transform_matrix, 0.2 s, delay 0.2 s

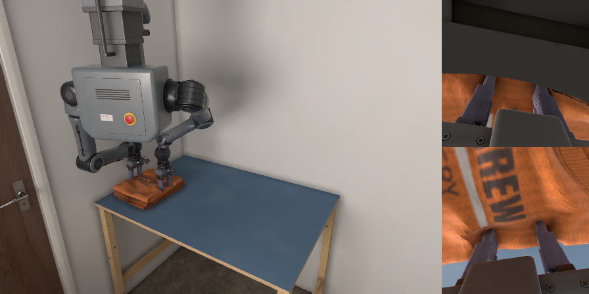R 365 46 62, 0 0 -100, 94 -34 0, 54. L 448 280 62, 5 13 -99, 94 -34 0, 53. Base. Camera -1023 -615 892, 90 22 -37, 23 -97 -1
right matrix: 0.340 0.940 0.002 0.365 0.940 -0.340 0.002 0.046 0.002 0.001 -1.000 0.062; gripper: 0.054
left matrix: 0.338 0.940 0.048 0.448 0.931 -0.342 0.125 0.280 0.134 0.002 -0.991 0.062; gripper: 0.053
base: 0.000 0.000 0.000

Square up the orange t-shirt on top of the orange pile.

right matrix: 0.340 0.940 0.005 0.365 0.940 -0.340 -0.006 0.045 -0.004 0.007 -1.000 0.074
left matrix: 0.338 0.940 0.050 0.446 0.933 -0.342 0.117 0.280 0.127 0.007 -0.992 0.074; gripper: 0.054
